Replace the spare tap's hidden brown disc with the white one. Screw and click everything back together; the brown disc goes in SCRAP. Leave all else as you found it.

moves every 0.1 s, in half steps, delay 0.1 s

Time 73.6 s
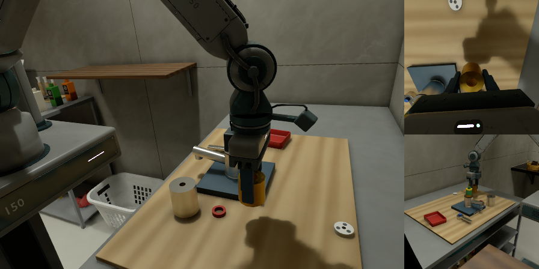C524 R517577347500600500459500409050e457455353

R499534498
R500514500499500498500
hold
R500498500
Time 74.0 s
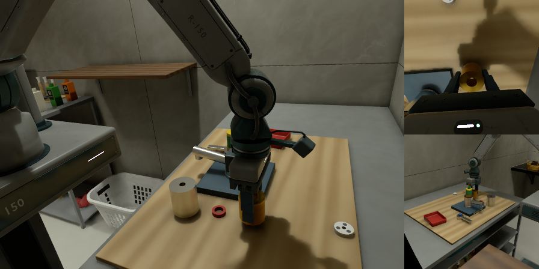C524 R517586347500600500458500409050e461459352

hold
hold
hold
R500508500
R500516500
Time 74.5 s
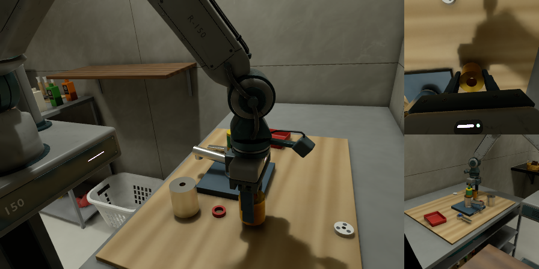C524 R517586347500600500458500409050e461459352

R500520500
R500516500
R498510501
hold
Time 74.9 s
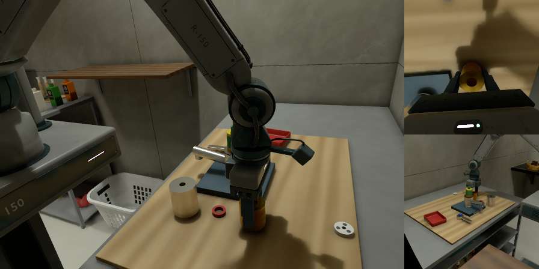C524 R517590347500600500458500409050e463462352

hold
R500502500501500502512
hold
hold
